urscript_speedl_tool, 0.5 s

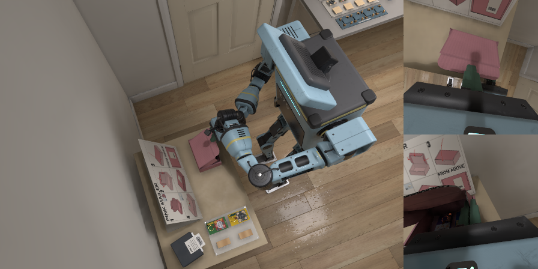R -75 1496 621, -93 20 -31, -31 6 95, 1. L -20 1410 557, -32 94 -14, -37 1 93, 0. Base. Camera 1576, -5 92 38, 100 5 0

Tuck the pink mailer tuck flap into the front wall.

speedl(in_tool([0.000, 0.000, 0.000, 0.00, 0.00, 0.00]), a=5) # right
rq_move(249) # right
speedl(in_tool([-0.028, 0.003, 0.057, 0.00, 0.00, 0.00]), a=5) # left
rq_move(255) # left
set_base([0.000, 0.000, 0.000])
